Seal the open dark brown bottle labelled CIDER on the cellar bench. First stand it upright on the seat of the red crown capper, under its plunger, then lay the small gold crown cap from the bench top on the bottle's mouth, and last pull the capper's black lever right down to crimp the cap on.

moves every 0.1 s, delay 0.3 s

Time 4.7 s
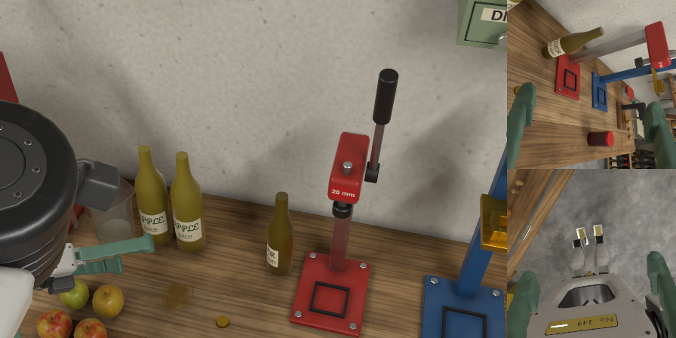C543 R452613316500600500550500413124e445575241 L447714425580538547555421471124e333663450

L500500500e498512499
Le498513499
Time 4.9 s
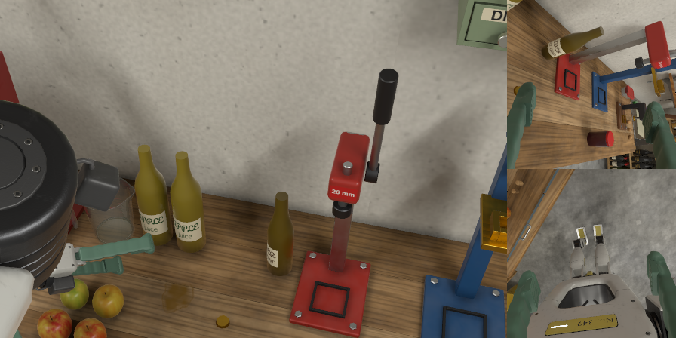C543 R452613316500600500550500413124e446576241 L447714425580539547555421472124e332666450

Le498513499
Le498513499
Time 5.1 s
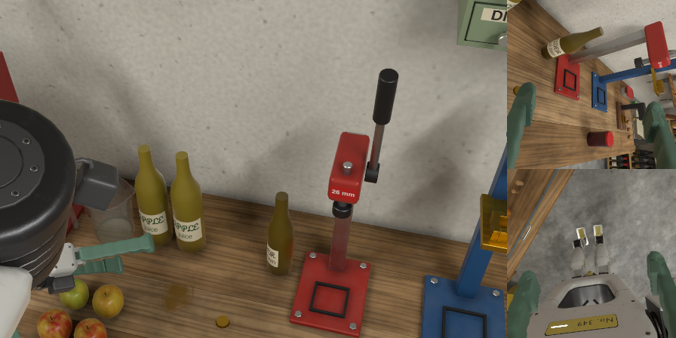C543 R452613316500600500550500413124e446576241 L447714425579539547555421472124e332669449

Le499513498
Le499512498
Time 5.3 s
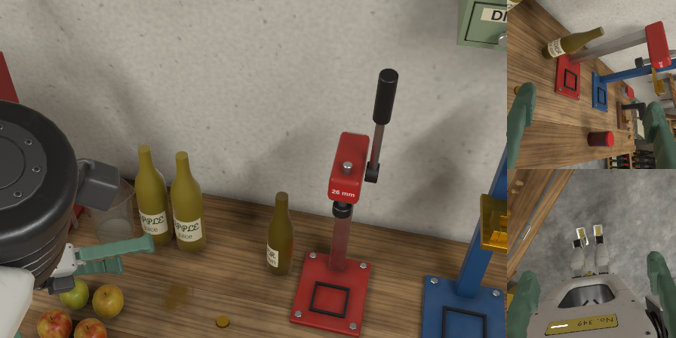C543 R452613316500600500550500413124e446576241 L447714425580539547555421472124e331672449

Le499512498
Le499513498
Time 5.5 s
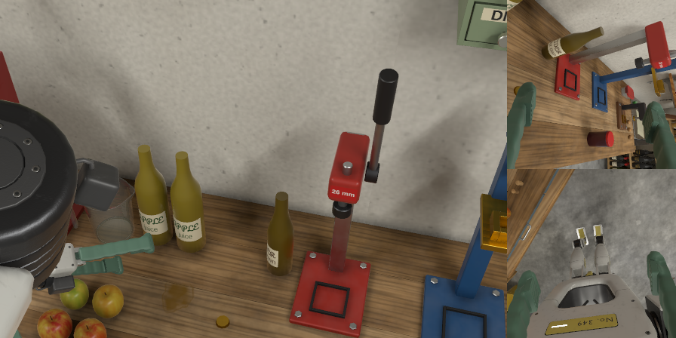C543 R452613316500600500550500413124e446576241 L446714425580539547555421472124e331675449

Le499514498
Le500514497
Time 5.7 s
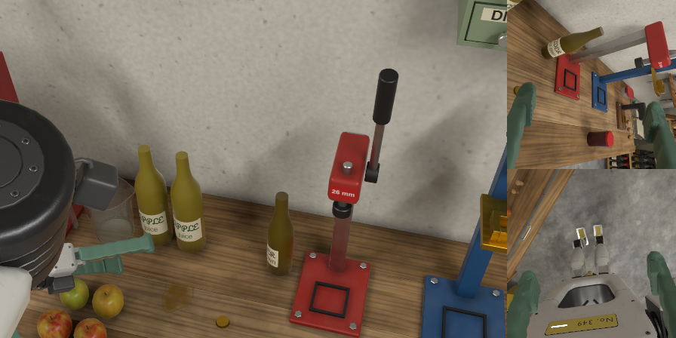C543 R452613316500600500550500413124e446576241 L447714425580539547555421472124e331677449

Le500514497
Le500513497
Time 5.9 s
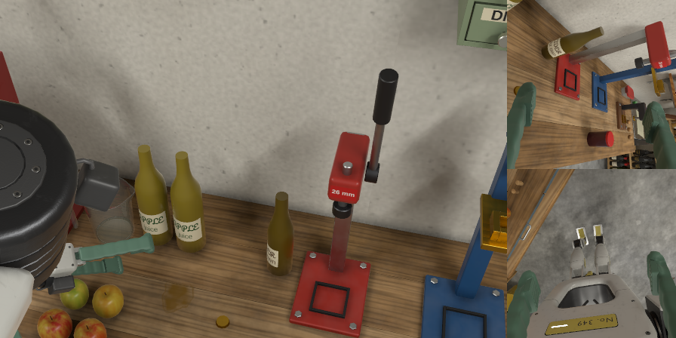C543 R452613316500600500550500413124e446576241 L447714425580539547555421472124e330680448

L502502501504500501500
L505504502512499504500e523518495
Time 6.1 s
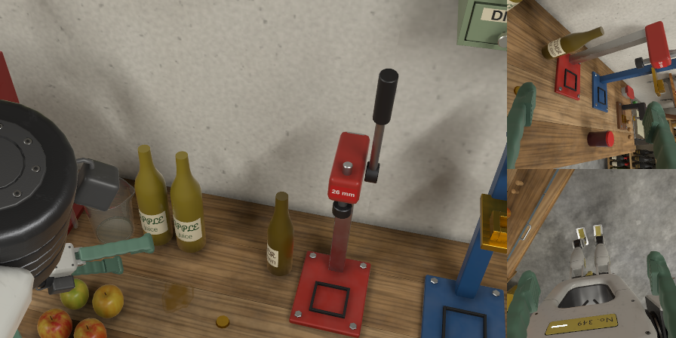C543 R452613316500600500550500413124e446576241 L447714425580539547555421472124e330683447

L508505501515499505490e524529491
L510504502511499505500e509536488
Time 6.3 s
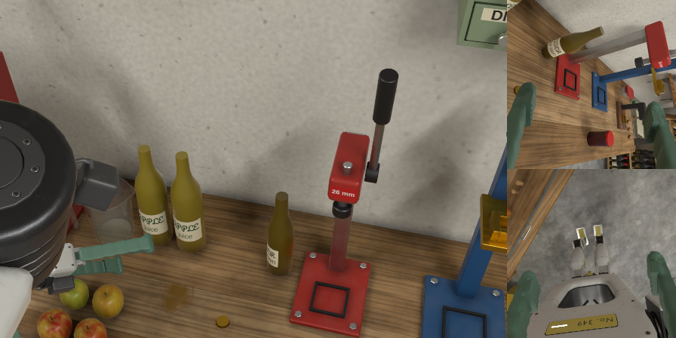C543 R452613316500600500550500413124e446576241 L447714425579538547555422470124e331685447

L508506505508498505500e503529490
L507502505508498504500e510516494
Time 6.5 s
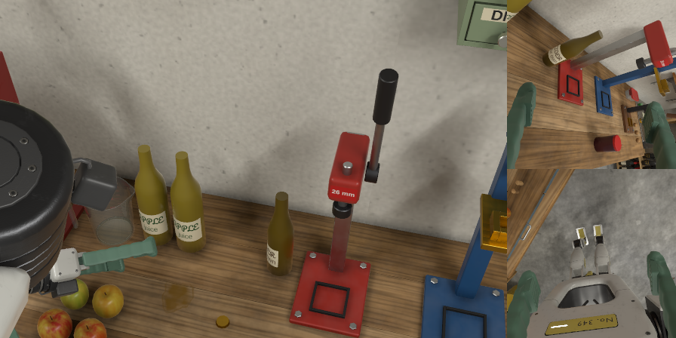C543 R452613316500600500550500413124e445575241 L448715425578536552558428462124e336691445

L509502504509498504492
L517502507511498507500
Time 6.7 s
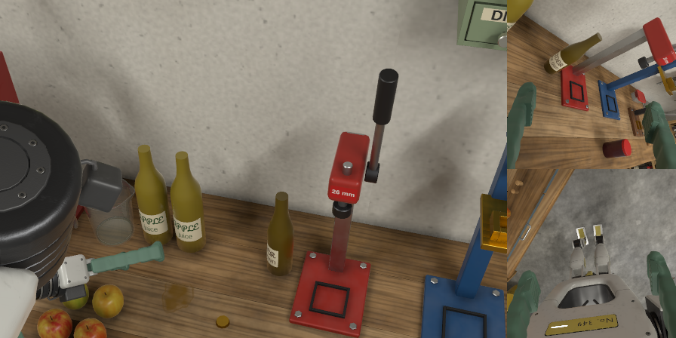C543 R453613315500600500550500413124e446576241 L450716427576536554561432459120e336695444

L524504511513498511491
L529506516513497513500
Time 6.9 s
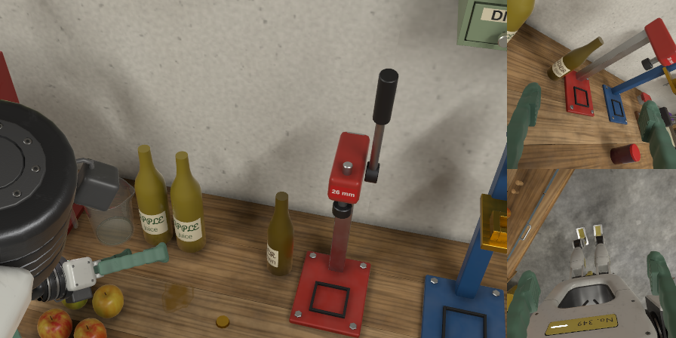C543 R452613316500600500550500413124e446576241 L452717428574534558564438455107e340700442

L532505519512498513491
L533506521510499512500
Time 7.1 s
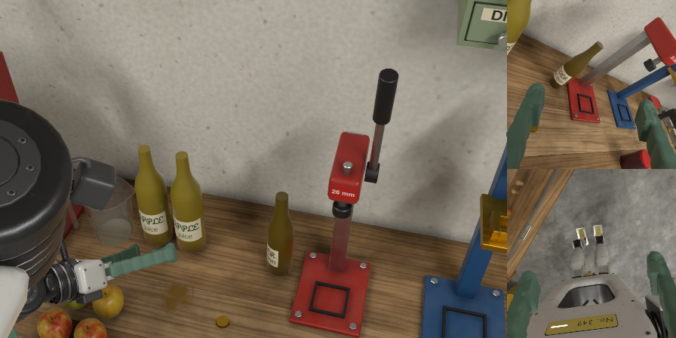C543 R452613315500600500550500413124e446576241 L457718430570534563570448451099e346704439

L531506522509501511500
L529506522507502509494e525457509
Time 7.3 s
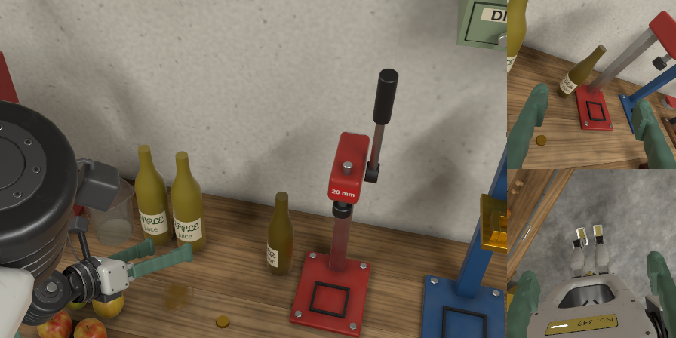C543 R452613316500600500550500413124e446576241 L464719434565535567575460448090e354706437

L523507521505502507500e515457510
L518508518503502505500e509461509
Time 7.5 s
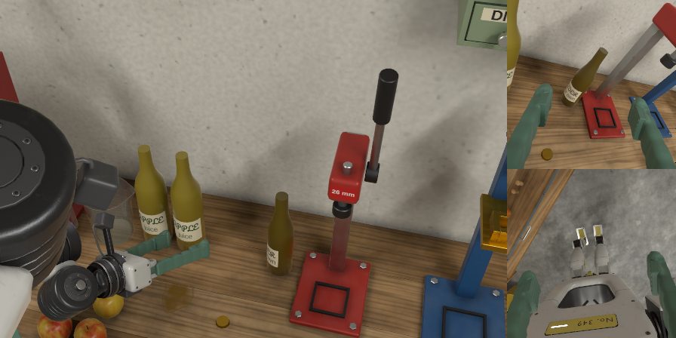C543 R452613316500600500550500413124e446576241 L471721439563536569578470445090e362699438

L516506518502503504500e506466506
L517507518503504504494e505473504
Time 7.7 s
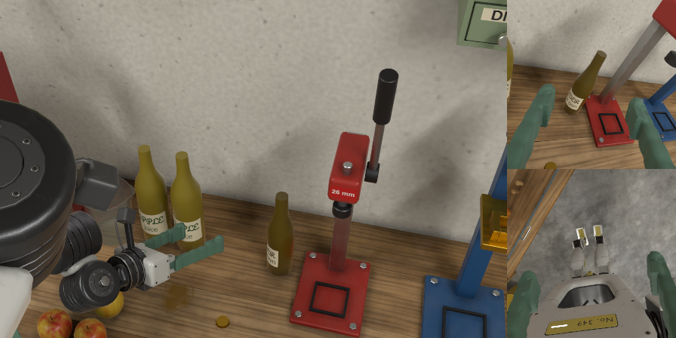C543 R453613315500600500549500413124e446576241 L477722443561536571579477443084e366690440

L522512522504505504500e506477503
L528513527505506504500e510477500
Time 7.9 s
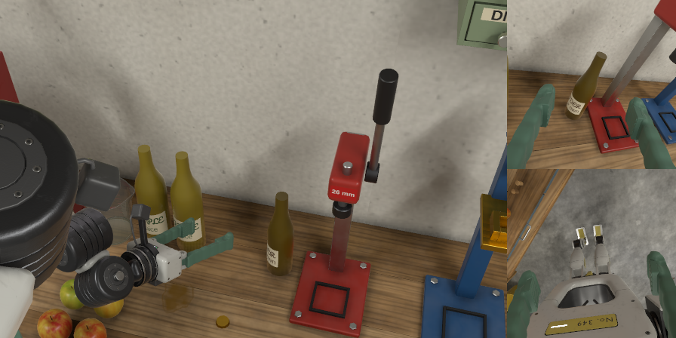C543 R452613316500600500550500413124e446576241 L480723446561536571579480442084e367685441

L532515532506507504495
L534517534507509504500
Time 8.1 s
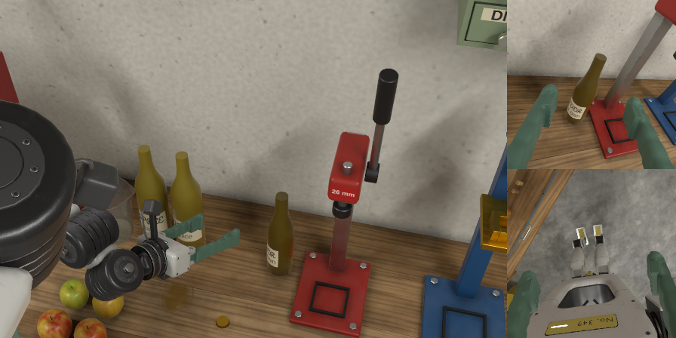C543 R452613316500600500549500413124e446576241 L485726452562536570577485439078e369677442

L530516531507508504497
L523512524506506503500
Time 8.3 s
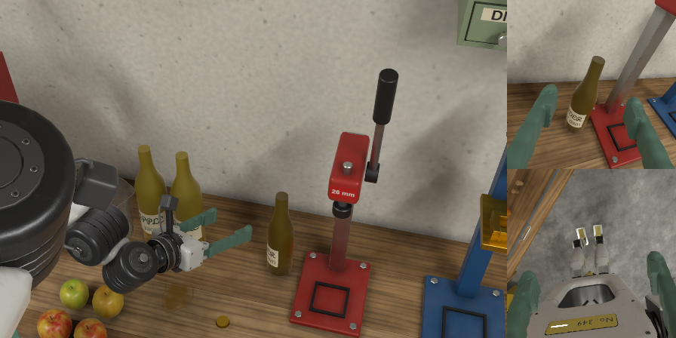C543 R452613316500600500550500413124e446576241 L492729459564534569575491435073e373672441

L515509514504504501500
hold
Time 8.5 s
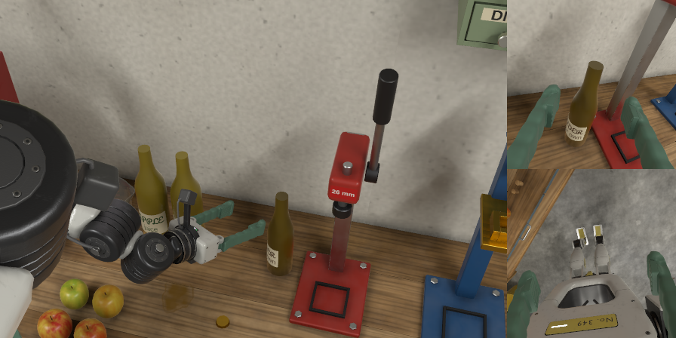C543 R452613316500600500550500413124e446576241 L499732466567532567571497430070e378670439

L501502500500501500500
hold
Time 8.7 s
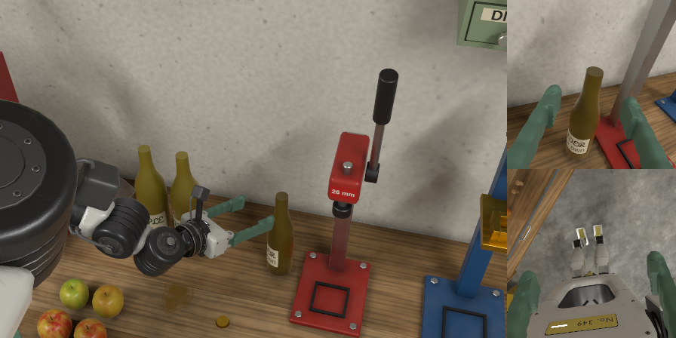C543 R452613316500600500550500413124e446576241 L502734470568531566569500428070e380671437

hold
L500501499
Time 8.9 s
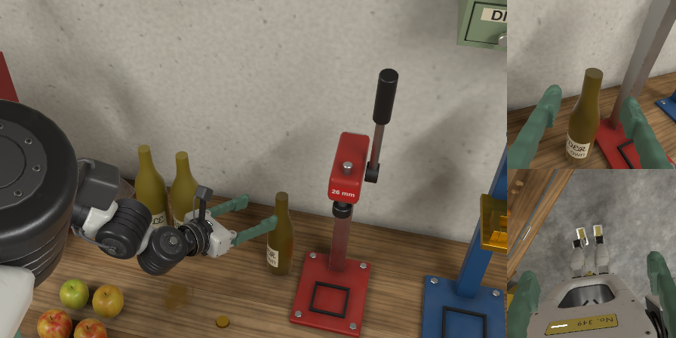C543 R452613316500600500550500413124e446576241 L503734470569531566569500427070e380671437

hold
L500501499
hold
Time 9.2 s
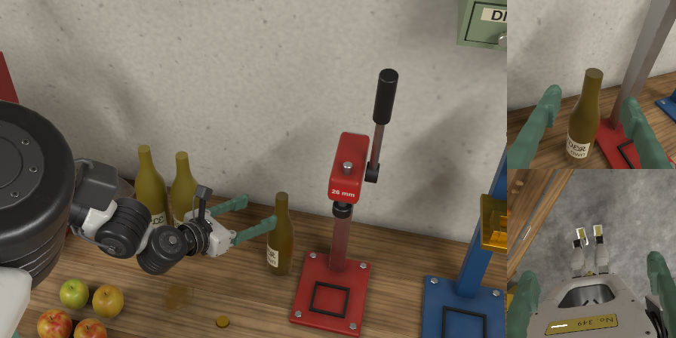C543 R452613315500600500550500413124e446576241 L502734470569531565569500427070e380671437

hold
hold
L507503506500500500497
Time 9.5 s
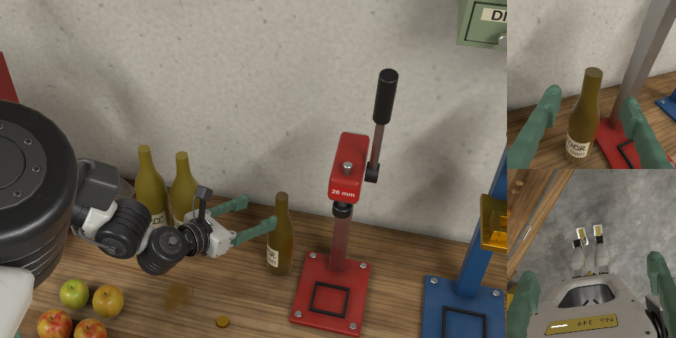C543 R452613316500600500550500413124e446576241 L502735470569531565569500427070e380671437

L514506513500500500492
L518508516
L519508518500500500490
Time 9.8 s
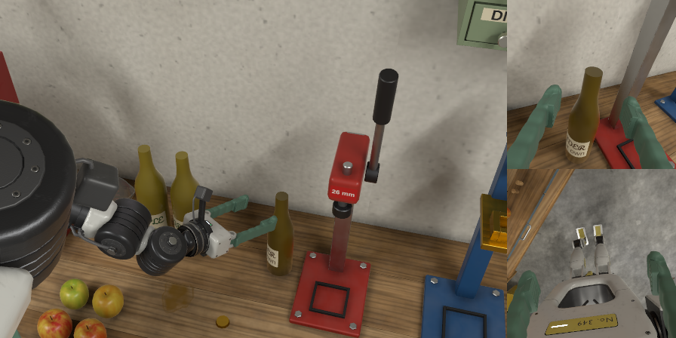C543 R452613316500600500549500413124e446576241 L503735470569531565569500427070e381671437

L520508519
L519508518500500500497
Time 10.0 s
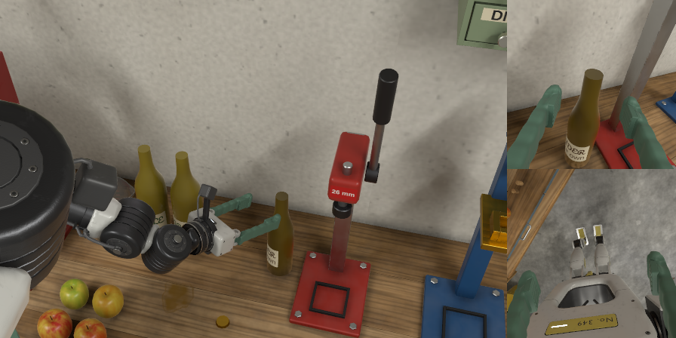C543 R452613316500600500550500413124e446576241 L506736473569531565569500427063e385673435

L516507515
L512505512
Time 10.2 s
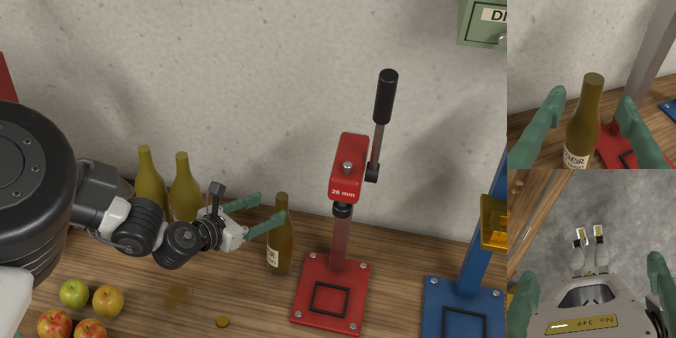C543 R452613316500600500550500413124e446576241 L511738478569531566569500428057e389676431

L507503507
hold
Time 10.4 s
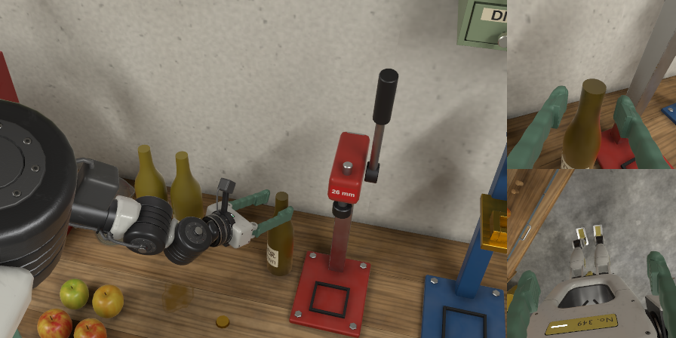C543 R452613316500600500550500413124e446576241 L515740481569531566569500428054e392679428

hold
L499500500500500500460
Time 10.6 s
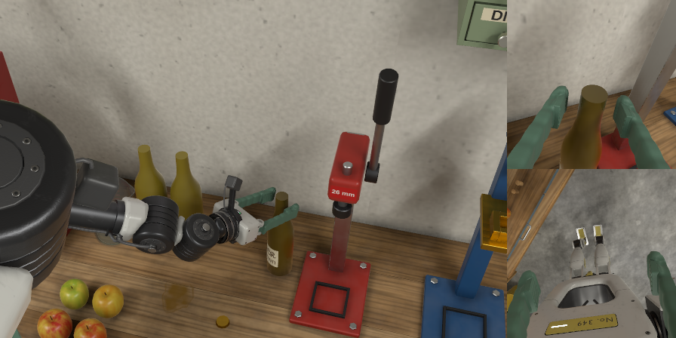C543 R452613316500600500550500413124e446576241 L517741484569531565569500427054e394680426

L500501500500500500460
L500501500500500500460
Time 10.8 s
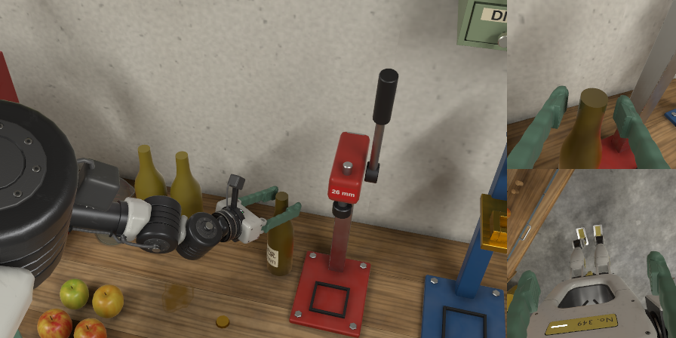C543 R452613316500600500550500413124e446576241 L517741484569531565569500427054e394680426

L500500500500500500460
L500499500500500500462
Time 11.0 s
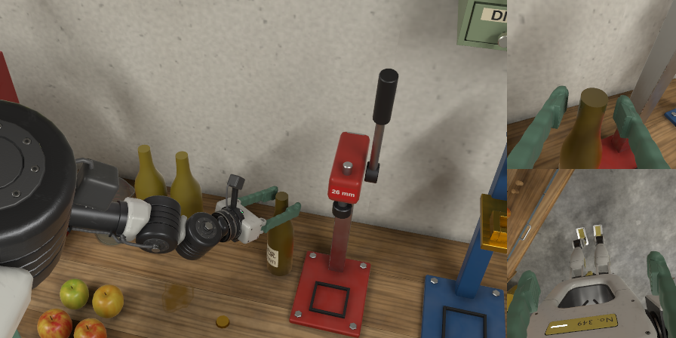C543 R452613316500600500550500413124e446576241 L517741484569531565569500427054e394680426

hold
hold
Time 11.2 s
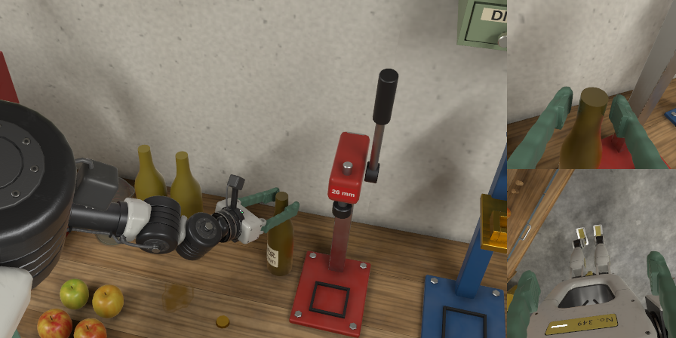C543 R452613316500600500550500413124e446576241 L517741484569531565569500427031e394680426

hold
hold
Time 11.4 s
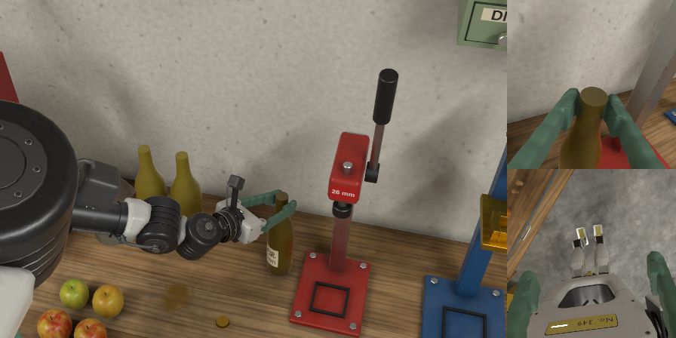C543 R452613316500600500550500413124e446576241 L517741484569531565569500427028e394680426

hold
hold
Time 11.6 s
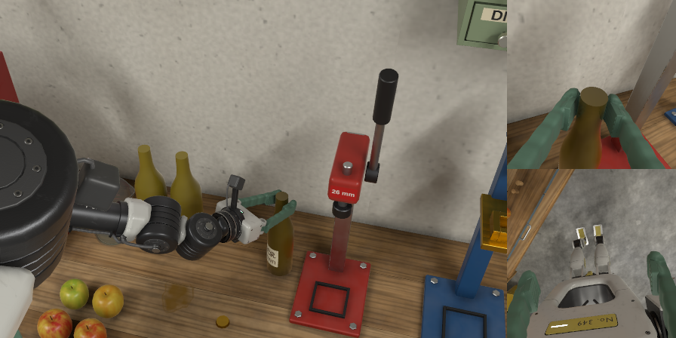C543 R452613316500600500550500413124e446576241 L517741484569531565569500427027e394680426

hold
L499498501
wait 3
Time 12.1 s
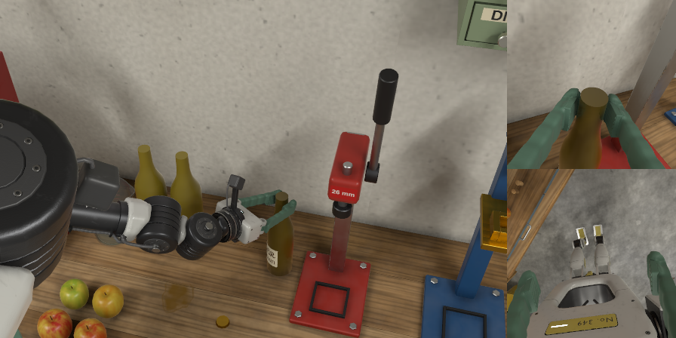C543 R452613316500600500550500413124e446576241 L517741484569531565569500427027e394680426

L500490500
L500481499
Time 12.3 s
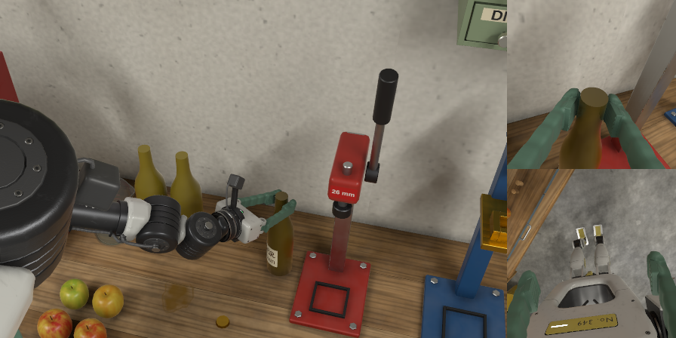C543 R452613316500600500550500413124e446576241 L517741484569531565569499427027e394680426

L504473494500501499500
L507474485500502499500
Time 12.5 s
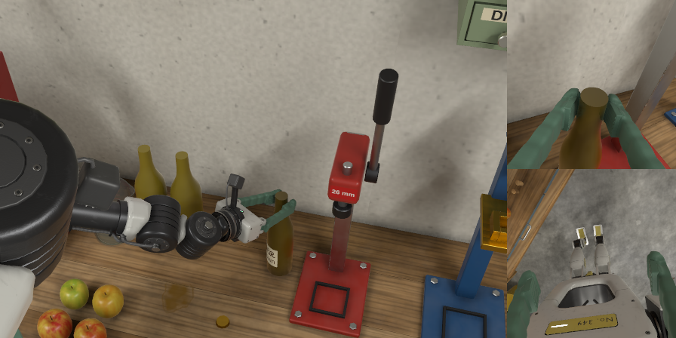C543 R452613316500600500550500413124e446576241 L517741484569531565569500427027e394680426

L513484474500503500500
L520493466500503500500
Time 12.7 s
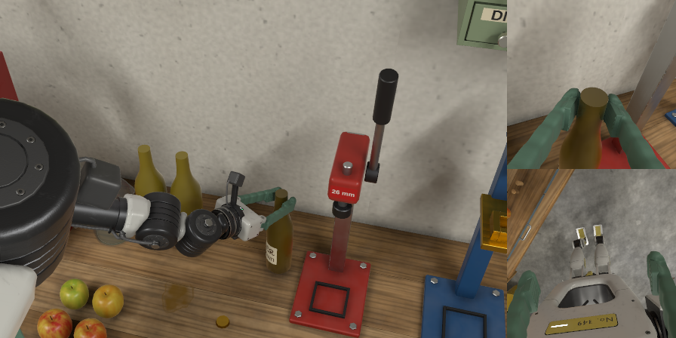C543 R453613316500600500549500413124e446576241 L518736484569531565569500427027e393676428

L526499462500504499500e520501483
L529500464500504499500e522502480
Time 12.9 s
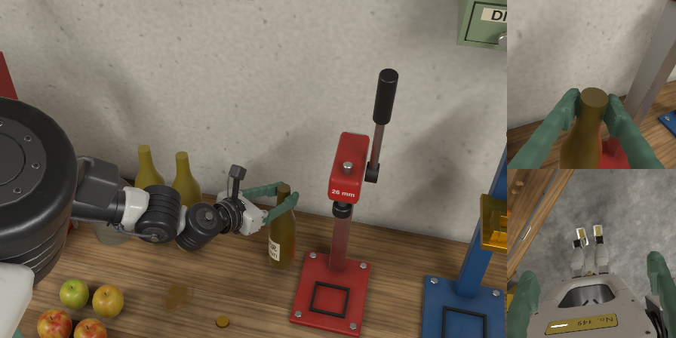C543 R452613316500600500549500413124e446576241 L519732480570531564567500426027e394674428

L530498470500505500500
L530501474500505501500
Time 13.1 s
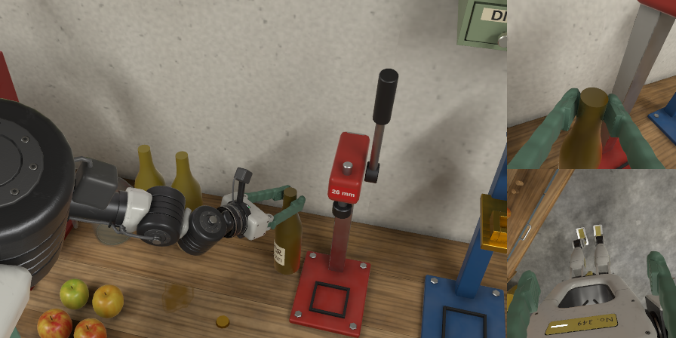C543 R452613316500600500550500413124e446576241 L524731473572531562565500424027e398674424

L529499481500504500500
L526498486500504500500
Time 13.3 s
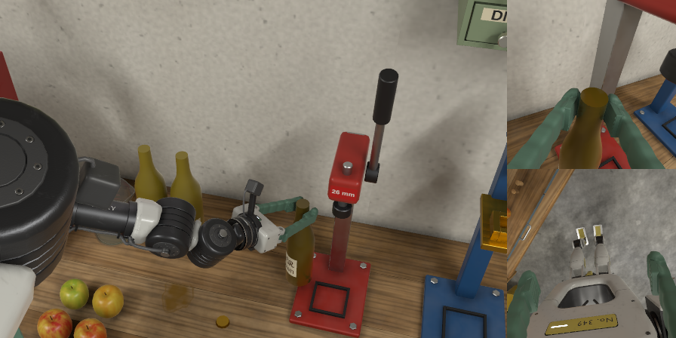C543 R453613316500600500550500413124e446576241 L531731466574531560563500422027e403675419

L519499491500503500500
L513499494501502500500
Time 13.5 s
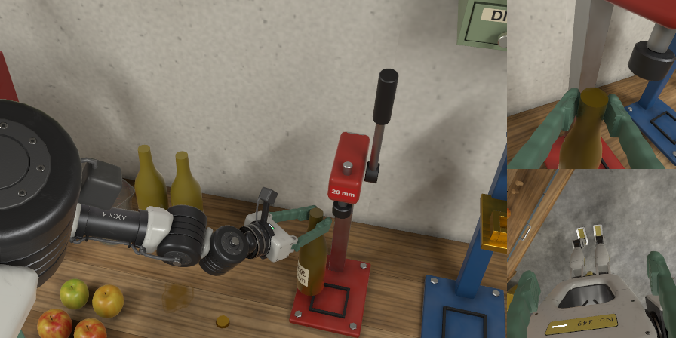C543 R452613316500600500550500413124e446576241 L538732461576531557560500420027e408677413

L506499497
hold
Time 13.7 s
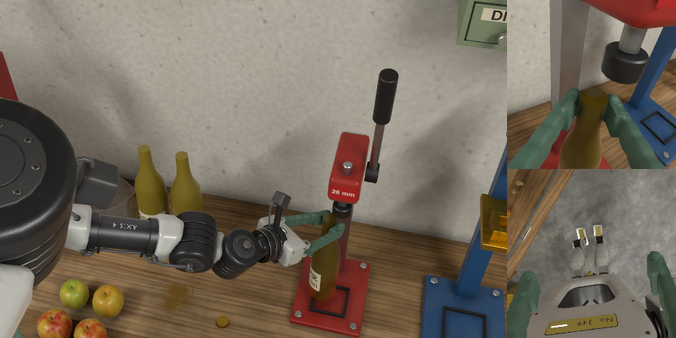C543 R453613316500600500550500413124e446576241 L543732458578531555558500418027e411679408

L498498500
hold
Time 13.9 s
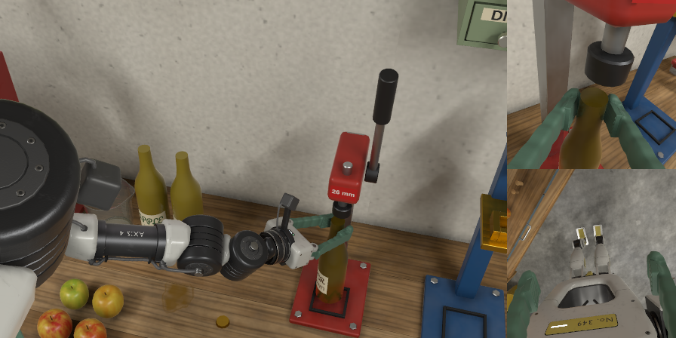C543 R453613316500600500550500413124e446576241 L546732457578531554557500418027e413681405

L499499499
L499503497
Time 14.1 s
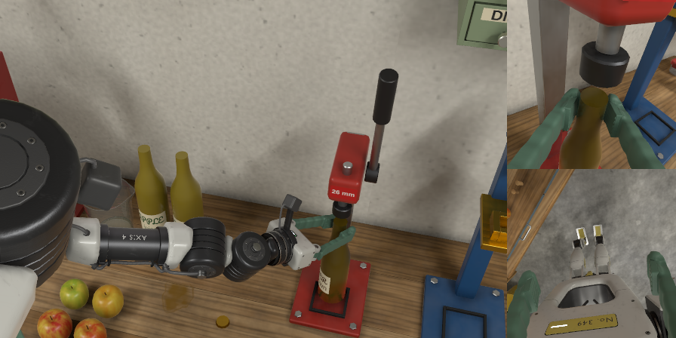C543 R453613316500600500549500413124e446576241 L546733457578531554557500418027e413681405

L498508496
L498510496
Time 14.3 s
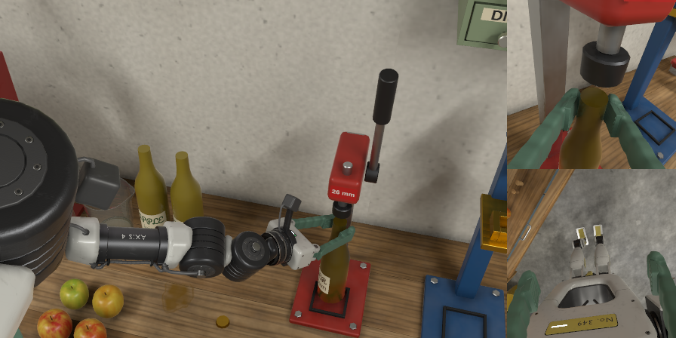C543 R452613316500600500550500413124e446576241 L546732457578531554557500418027e413681405

L499510498500500500527
L500504499
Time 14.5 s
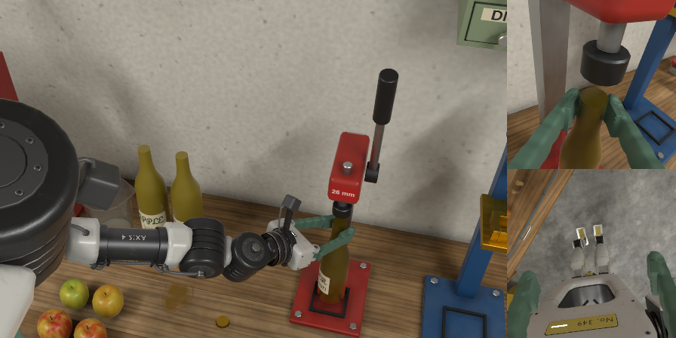C543 R453613316500600500550500413124e446576241 L546734456578531554557500418027e413682405

hold
L498504499
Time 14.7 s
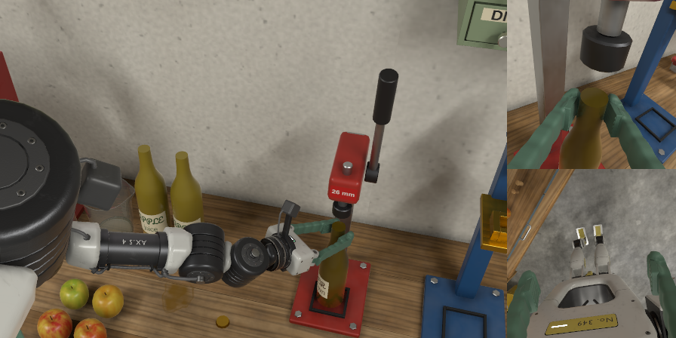C543 R453613316500600500550500413124e446576241 L545737456578531554557500418027e413684403

hold
hold
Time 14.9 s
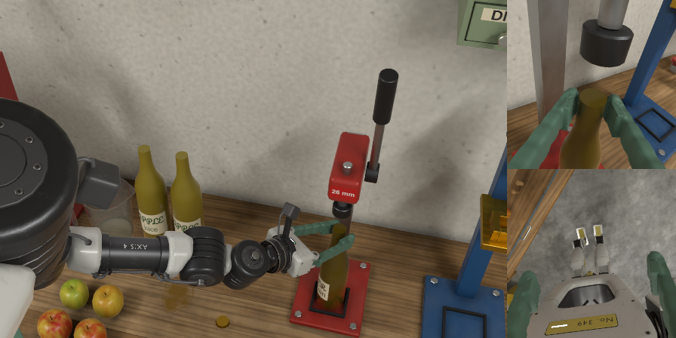C543 R452613316500600500550500413124e446575241 L546736456578530554557500418042e413684403

hold
hold
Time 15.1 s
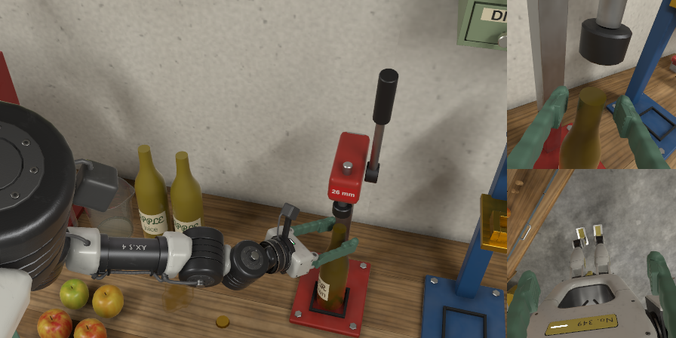C543 R452613315500600500550500413124e446576241 L545737456578531554557500418054e413684403

hold
L492499494
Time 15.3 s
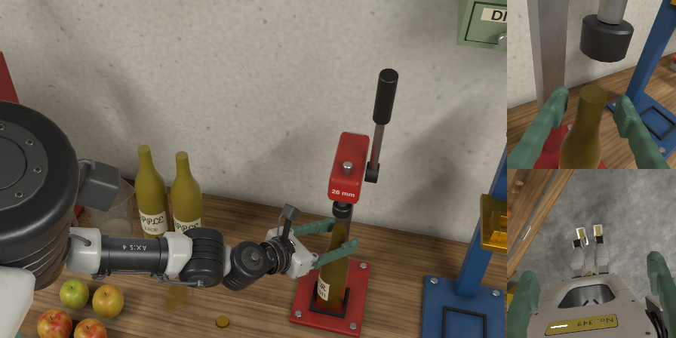C543 R453613316500600500549500413124e446576241 L545738456578531554557500418054e413684403

L484500489
L478500486
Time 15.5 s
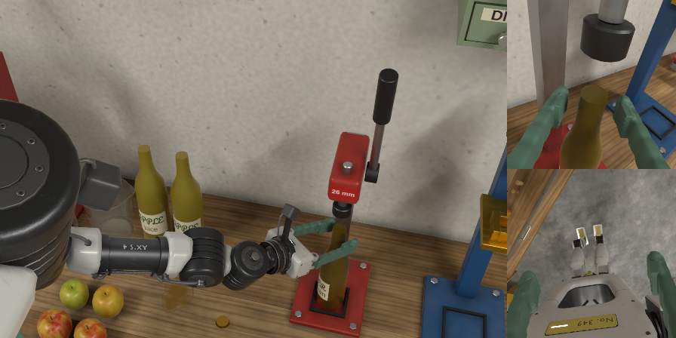C543 R452613316500600500550500413124e446576241 L545737456578531554557500418054e413684403

L473500483
L469502481500501500500
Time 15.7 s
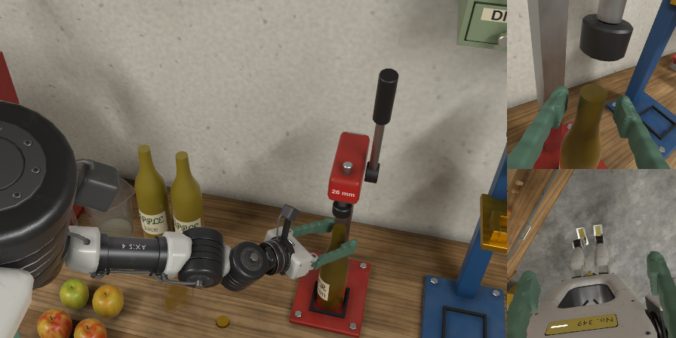C543 R453613315500600500550500413124e446576241 L543738454578531554557501418054e410682409

L464508482499504501500
L461517485499507503500e470488530
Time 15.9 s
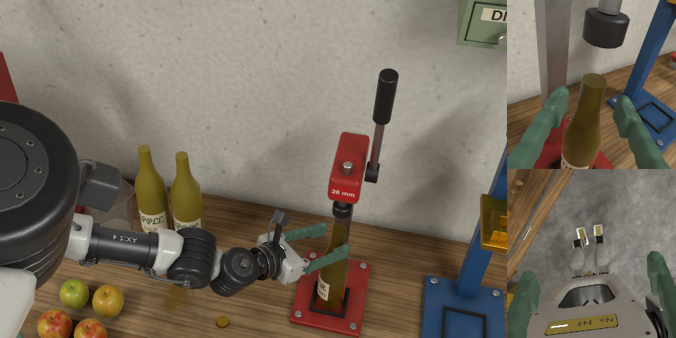C543 R452613316500600500549500413124e446576241 L538738451578531554557500418054e405679416

L460525491499510504500e470490527
L461531496498512505500
